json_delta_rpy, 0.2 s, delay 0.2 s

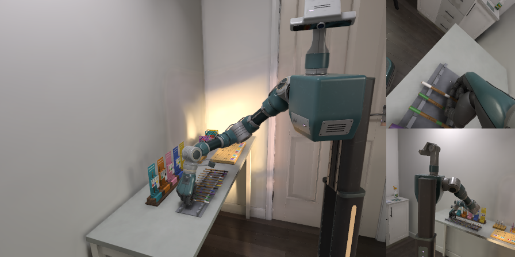R 518 -120 14, -12 -26 -96, 45 85 -28, 0, tips 17 35 106, 19 53 108, 6 43 71, -10 41 63, -21 39 57. Base. Camera 523 851 625, -3 -96 -26, -100 4 -5

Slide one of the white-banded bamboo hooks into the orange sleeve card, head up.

{"arm": {"position": {"x": 1.3, "y": -1.6, "z": 17.3}, "rotation": {"roll": -0.2, "pitch": -1.5, "yaw": 0.5}}}
